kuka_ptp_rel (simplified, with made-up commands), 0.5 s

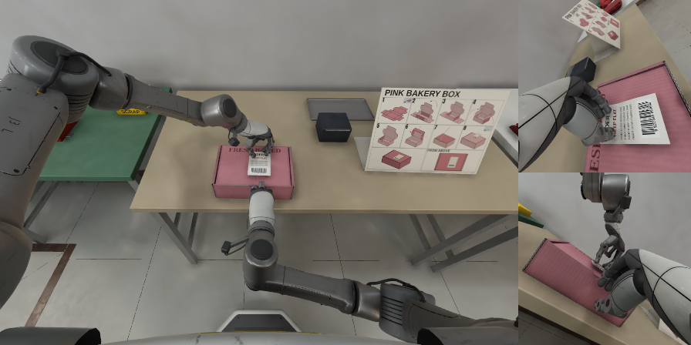R joints 15 17 -72 105 -56 -82 84, 496 1 72, 62 -4 -79, 79 -4 62, 23, tips 15 31 135, 25 70 135, 7 71 135, -11 44 72. L joints 86 35 -116 75 -35 15 128, 667 -1 101, 3 -1 -100, -40 92 -2, 27, tips 15 -29 135, 26 -73 136, 7 -72 135, -11 -43 72. Torso joints 767. Base. Head 0 52. Camera 129 1 679, 62 0 -79, 0 -100 0

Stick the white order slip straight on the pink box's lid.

R: PTP_REL {A1 0.53, A2 0.43, A3 -0.63, A4 -4.17, A5 -4.21, A6 2.00, A7 4.95}
R: GRIP(23.2)
L: PTP_REL {A1 3.69, A2 1.73, A3 -5.46, A4 10.07, A5 -1.82, A6 -7.83, A7 4.85}
L: GRIP(26.7)
L: SET_thumb({thumb_x 0.0, thumb_y 2.2, thumb_z 0.2})
L: SET_middle({middle_x -1.0, middle_y 0.1, middle_z 0.0})
